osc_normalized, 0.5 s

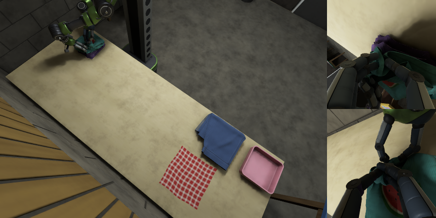R 428 -11 111, 72 40 -57, 25 -91 -33, 0, tips 0 -4 145, 12 -1 146, -12 3 148. L 482 -18 72, -47 39 -79, 13 -85 -50, 12, tips 0 16 145, 12 -14 146, -12 -14 146. Base. Camera 835 937 1113, -32 -15 -93, -62 78 8

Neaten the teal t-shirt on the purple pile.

[0.000, 0.000, 0.000, 0.000, 0.000, 0.000, 1.00, 0.000, 0.000, 0.000, 0.000, 0.000, 0.000, 0.000, 0.000, 0.000, 0.140, 0.043, 0.057, -0.069, -0.167, -0.085, 0.80, 0.000, 0.000, 0.000, 0.000, 0.000, 0.000, 0.000, 0.000, 0.000, 0.000, 0.000, 0.000]
